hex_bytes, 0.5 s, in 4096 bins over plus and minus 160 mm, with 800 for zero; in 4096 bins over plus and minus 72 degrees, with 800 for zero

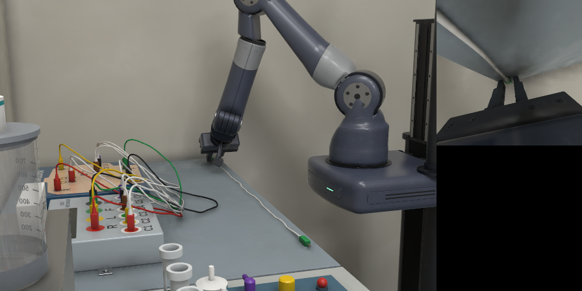R -20 362 1626, -19 62 77, -97 0 -24, 21. Base. Camera 1237, 0 20 98, 100 2 0

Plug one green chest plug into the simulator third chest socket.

7FA803807800800800FFF800800800
